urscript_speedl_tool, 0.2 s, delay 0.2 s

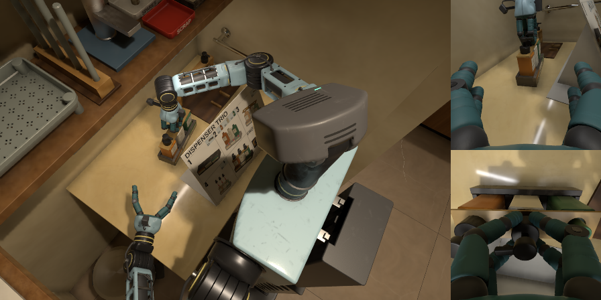R -161 960 577, 0 100 0, 34 0 94, 6, tips 20 -11 130, 19 11 130, -19 12 130, -19 -12 130. L -200 935 290, 9 7 99, 99 13 -10, 112, tips 19 66 131, 19 -66 131, -19 -66 131, -19 66 131. Base. Camera 1099, 4 90 44, 100 -4 0

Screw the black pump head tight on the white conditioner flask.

speedl(in_tool([-0.002, -0.002, -0.002, 0.00, -0.01, -0.07]), a=5) # right
rq_move(194) # right
set_thumb([-0.001, -0.049, 0.010]) # right
set_index([0.000, 0.064, 0.017]) # right
set_middle([0.000, 0.060, 0.016]) # right
set_ring([0.000, -0.063, 0.017]) # right
speedl(in_tool([0.000, 0.000, 0.000, 0.00, 0.00, 0.00]), a=5) # left
rq_move(0) # left
set_thumb([0.000, 0.000, 0.000]) # left
set_index([0.000, 0.000, 0.000]) # left
set_middle([0.000, 0.000, 0.000]) # left
set_ring([0.000, 0.000, 0.000]) # left
set_base([0.000, 0.000, 0.00])
